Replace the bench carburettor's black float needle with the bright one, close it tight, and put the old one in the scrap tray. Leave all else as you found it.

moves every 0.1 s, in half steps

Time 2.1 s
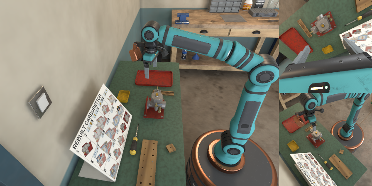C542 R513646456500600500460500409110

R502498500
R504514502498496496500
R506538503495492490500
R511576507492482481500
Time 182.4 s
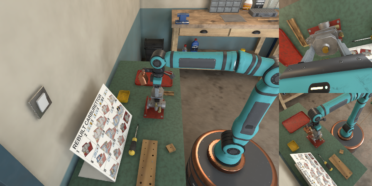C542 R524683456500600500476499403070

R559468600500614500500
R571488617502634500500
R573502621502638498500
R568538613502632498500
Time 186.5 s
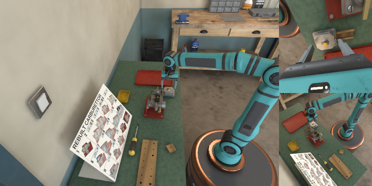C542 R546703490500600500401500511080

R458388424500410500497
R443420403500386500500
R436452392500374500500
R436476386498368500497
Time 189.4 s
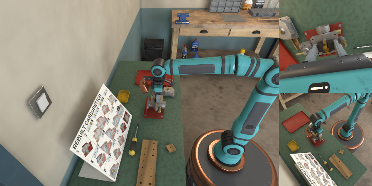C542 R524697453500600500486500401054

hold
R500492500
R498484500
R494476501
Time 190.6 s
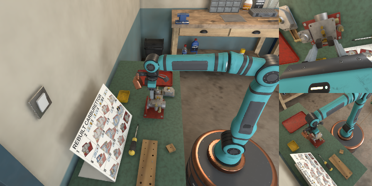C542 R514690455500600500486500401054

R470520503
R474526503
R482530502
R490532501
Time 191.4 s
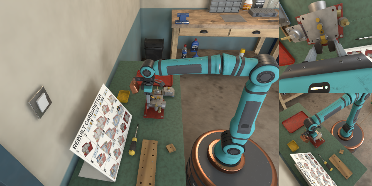C542 R509699455500600500486500401054

R508510499500500500508
hold
hold
hold
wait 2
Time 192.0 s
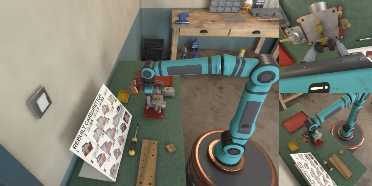C542 R510700455500600500486500401062

R502476500
R502454500500500504500
R508428499502500518500
R516420498504500536500
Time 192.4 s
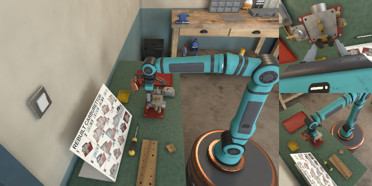C542 R510693455495600501486500401062

R528428497508500557500
R536444496510500575460
R538464496513500583460
R536480498510500579460
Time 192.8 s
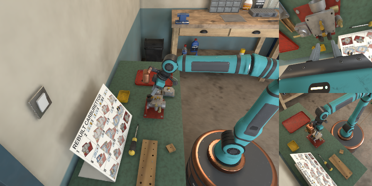C542 R515684455460591505487500401036

R524502497508500555477
R512522501505500530500
R504524500
hold
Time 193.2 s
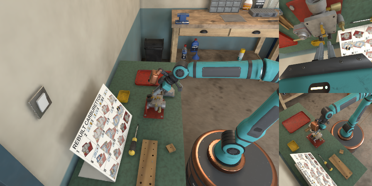C542 R518687455438578508487500401013

R504500498500500502500
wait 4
R502498500
hold
hold
R502512500
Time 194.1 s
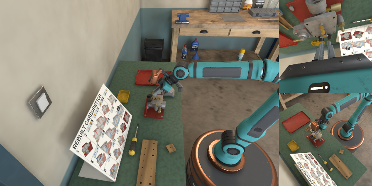C542 R518687454438578508487500401013

R500526500
R500536500
R502536500
R502528498
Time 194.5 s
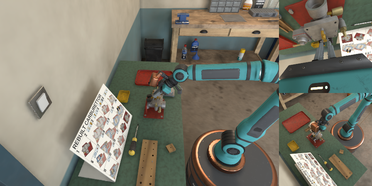C542 R518692455438578508487500401013

R502518498
hold
R502502500500500500497
R502498500500500500496
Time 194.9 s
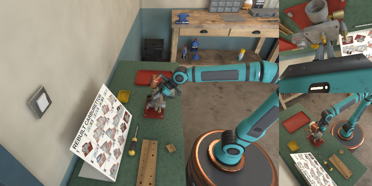C542 R518694454438578508487500401010

hold
R502498500500500500497
hold
hold
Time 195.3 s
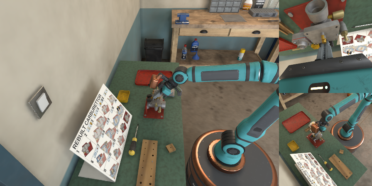C542 R518694454438578508487500401002

hold
hold
R498474500500500500496
R490450505
R458426523500496500500
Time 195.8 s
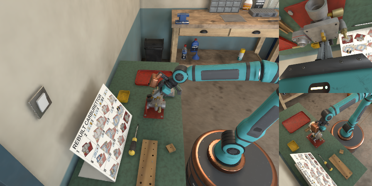C542 R517691455438578508487500401002

R420428545500494500509
R384458563500490500500
R367494573500488500500
R361526575500488502500
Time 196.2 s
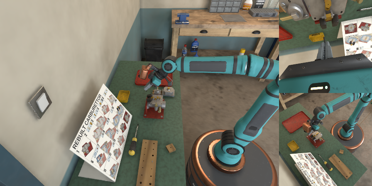C542 R500683464438579505492500400002

R361540575500488502509
R363546575500488502500
R367550575500488502500
R378560567500490502500
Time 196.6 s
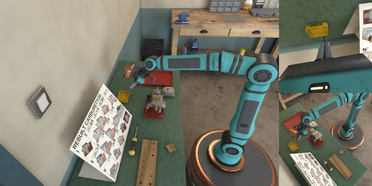C542 R476691477438578500499500400003

R396568557500492502500
R432566537500494502500
R466554518
R492532505
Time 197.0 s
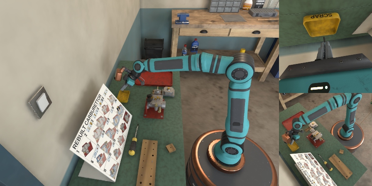C542 R462702485438578497503499400003

hold
hold
hold
hold
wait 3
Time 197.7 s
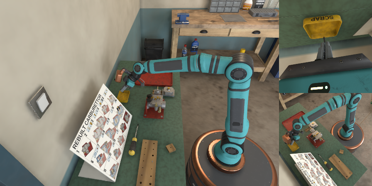C542 R461705485437578498503500400003

R504516498
R506534497
R506550497
R504548500
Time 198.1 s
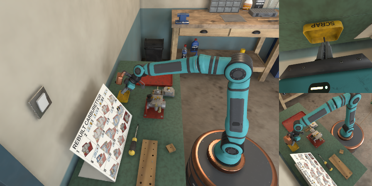C542 R462711485437578497504500400003

R502536500
R502522500
R502508500
R502502500500500500511
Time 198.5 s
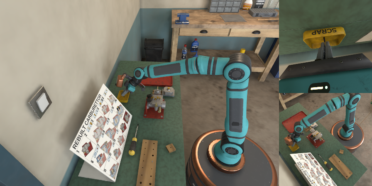C542 R462715485437578498504500400003

hold
hold
hold
hold
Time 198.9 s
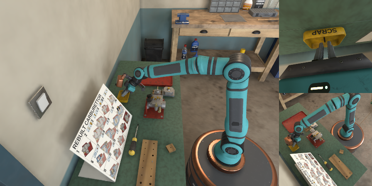C542 R462715485437578498504500400014

hold
hold
hold
hold
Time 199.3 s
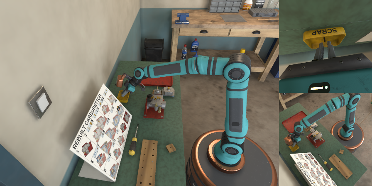C542 R462715485437578498503500400014

hold
hold
hold
hold
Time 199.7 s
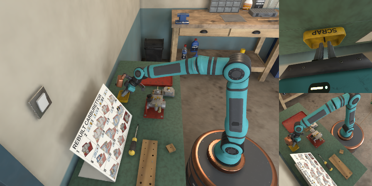C542 R462715485437578498503500400014

hold
hold
hold
R502468498
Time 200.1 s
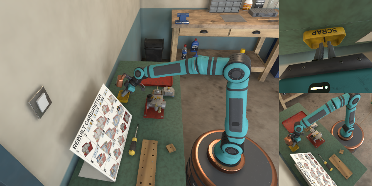C542 R462715485437578497503500400014

R506436497
R528394495
R555374486
R578378457
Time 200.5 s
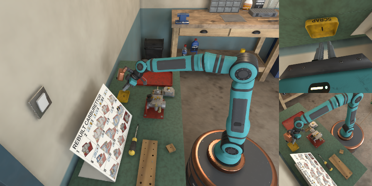C542 R467698484437578497503500400014

R586402420502502500500
R576446379500504500500
R561480351500506498500
R549504336500506498500
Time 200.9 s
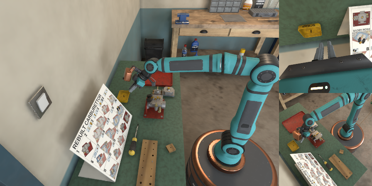C542 R480689463437578499501500400014

R546510332500506500500
R548510330500506500500
R548508330500506500500
R546508330500506500500
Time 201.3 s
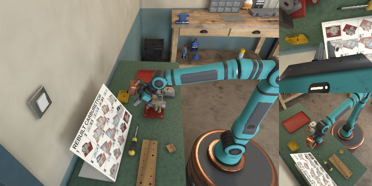C542 R488691434438578503497501400014

R546510332498506500500
R546510332498506500500
R546510332498506500500
R546510330498506500500
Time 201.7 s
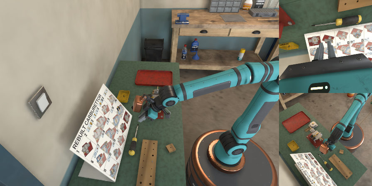C542 R494693408437578505493501400014

R546510330498506500500
R546510330498506498500
R546512332500506498500
R543522341500506498500
